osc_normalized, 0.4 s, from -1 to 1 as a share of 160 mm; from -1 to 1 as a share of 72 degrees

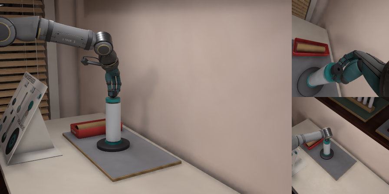R 656 -19 987, 0 0 -100, 76 66 0, 28, tips 12 18 104, 19 60 105, 4 59 105. Base. Camera 148 -1105 1241, 50 84 -22, 86 -51 1

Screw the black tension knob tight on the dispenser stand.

[-0.010, 0.002, -0.013, 0.002, 0.006, -0.634, 0.66, 0.004, 0.009, -0.005, -0.005, 0.008, 0.000, 0.000, 0.000, 0.000, 0.000, 0.000, 0.000]
